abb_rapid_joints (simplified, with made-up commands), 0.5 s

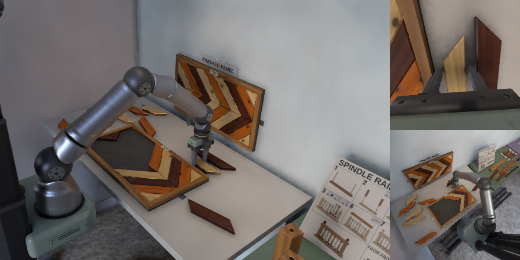R joints 16 44 11 86 -10 51 -90, 624 -90 17, 0 0 -100, 100 -3 0, 53. Torso joints 452. Base. Camera -319 -988 888, 62 62 -49, 73 -68 6
MoveAbsJ [16.3,44.3,11.3,86.0,-10.2,51.0,-89.7], v10, fine, tool0;
g_MoveTo 53.3;
Set_torso [452.0];
Set_base [0.0,0.0,0.0];

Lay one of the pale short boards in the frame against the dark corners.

MoveAbsJ [15.1,44.9,9.6,86.2,-8.9,49.7,-90.4], v20, fine, tool0;
Set_base [0.0,0.1,0.0];
